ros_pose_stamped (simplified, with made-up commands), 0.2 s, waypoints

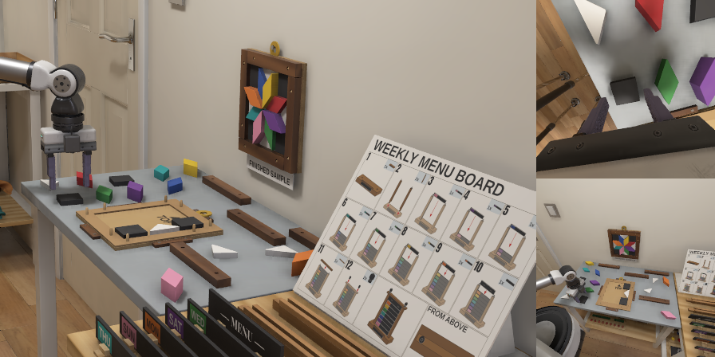R 484 240 45, 0 0 -100, 99 11 0, 62. Base. Camera 294 -1666 598, 31 91 -27, 95 -31 4
pose: {position: {x: 0.4836, y: 0.2400, z: 0.0455}, orientation: {x: 0.669, y: 0.743, z: 0.003, w: 0.000}}
gripper: {position: 0.0621}
base: {forward: 0.0000, left: 0.0000, turn_left: 0.000}

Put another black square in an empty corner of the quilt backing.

pose: {position: {x: 0.4832, y: 0.2411, z: 0.0242}, orientation: {x: 0.672, y: 0.740, z: 0.002, w: 0.000}}
